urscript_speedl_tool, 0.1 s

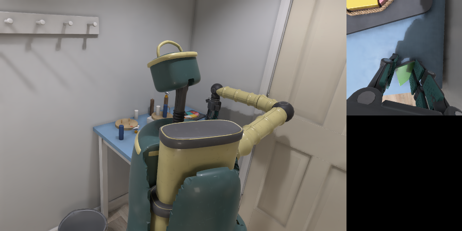R 346 708 1629, 0 100 1, 95 0 30, 37. Base. Camera 736, 4 39 92, 100 -9 0

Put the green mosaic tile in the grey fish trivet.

speedl(in_tool([0.020, -0.029, -0.105, -0.07, 0.02, -0.52]), a=5)
rq_move(195)
set_base([0.000, 0.000, 0.00])
